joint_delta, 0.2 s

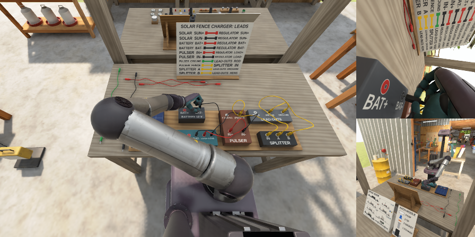R joints -70 65 -46 109 -28 40 68, 440 27 946, -27 -74 -61, 93 -37 3, 1, tips 16 35 107, 18 57 108, 7 45 62, -10 43 56, -22 41 51. Torso joints 775. Base. Head 0 62. Camera 6 155 1642, 47 0 -88, 0 -100 0

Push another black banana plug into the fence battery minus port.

R499498502498501498500499t506523485i506478480m500500500r500500500l501499501 B500500500
